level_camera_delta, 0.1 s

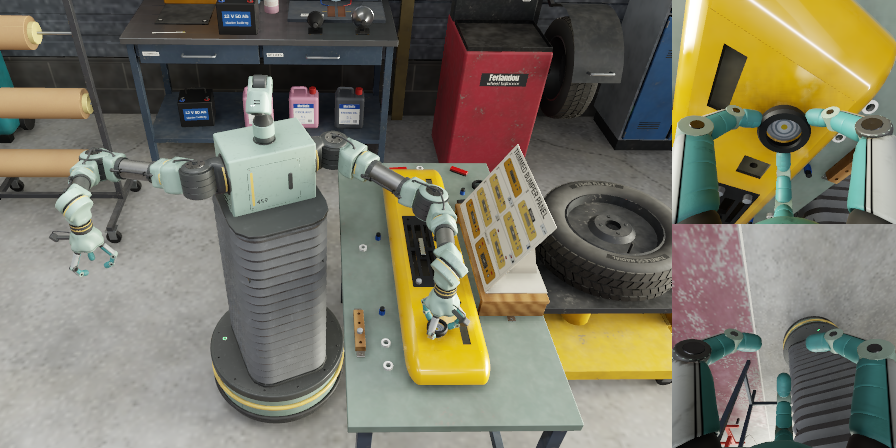R -699 1254 1258, 0 100 0, 49 0 87, 54, tips 0 -35 136, 30 17 136, -30 17 136. L 311 1298 1075, 0 100 0, -48 0 -88, 53, tips 0 35 140, 30 -17 137, -30 -18 137. Base. Camera 1382, 1 65 76, 100 -2 0

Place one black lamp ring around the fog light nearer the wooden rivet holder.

R500500500500500500501t500499500i500500500m500500500 L500511500500500500485t500492497i492505497m510506497
